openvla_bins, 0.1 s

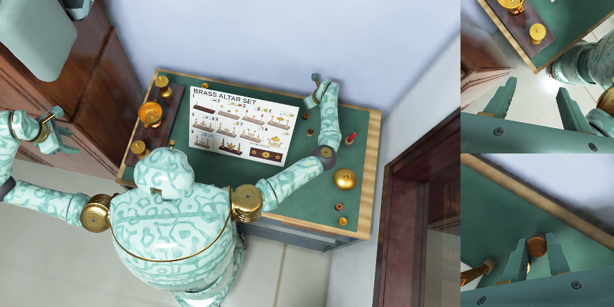R 350 -220 1554, -12 9 99, 87 -47 15, 25. L -511 -37 1129, 30 19 93, 45 84 -31, 58. Base. Camera 1444, -2 -35 -94

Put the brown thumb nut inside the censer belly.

126 124 116 128 128 128 0 128 128 128 128 128 128 134 128 128 128
